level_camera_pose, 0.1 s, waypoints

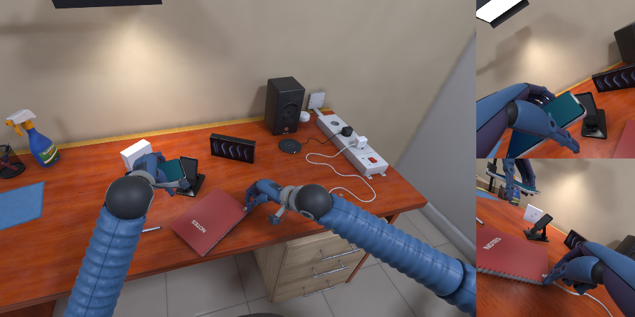R 43 640 484, -43 90 10, -44 -30 85, 0, tips 17 39 144, 14 55 142, 7 35 70, -9 36 57. L -203 522 499, 13 87 47, 38 39 -84, 69, tips 15 2 145, 23 -88 142, 6 -77 142, -11 -79 138. Camera 668, 1 66 75, 100 -1 0
R511660371457590510456470585000t500500500i500500500m500500500r500500500 L449631375513587547538539416069t500500500i500500500m500500500r500500500

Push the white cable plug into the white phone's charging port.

R511661371457590510456470584000t500502500i501498499m500500499r500501499 L449630375513587547537539416053t501471502i498530495m500504499r501505499
